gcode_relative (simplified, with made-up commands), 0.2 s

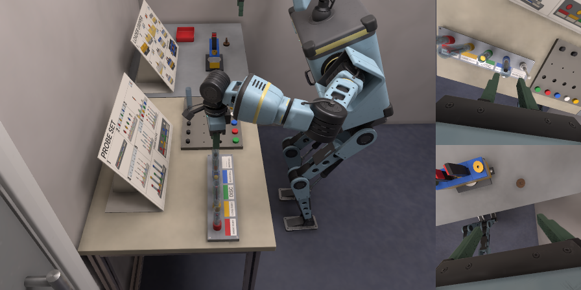R 380 -440 218, 0 0 -100, 0 -100 0, 110. L 513 450 174, 1 -1 -100, 12 -99 1, 35. Base. Camera 516 1237 935, -1 -71 -70, -100 2 0

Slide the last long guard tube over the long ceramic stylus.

T2 G91 G1 X9.5 Y-33.4 Z19.8 A0.4 B-0.1 C-0.8 S35.5
